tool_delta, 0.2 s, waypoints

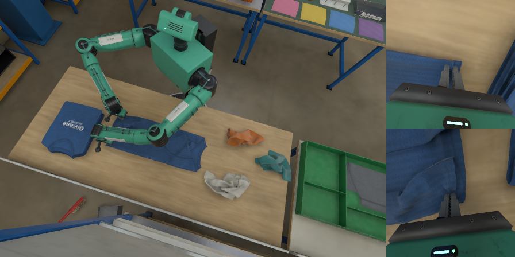R -411 1307 591, 0 100 -1, -96 0 28, 3. L -466 1306 405, -2 100 0, -96 -1 28, 7. Base. Camera 2123, 7 93 37, 100 -8 0

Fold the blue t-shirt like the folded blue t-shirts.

R500498498499499500503 L501498498501500500498 B500500500
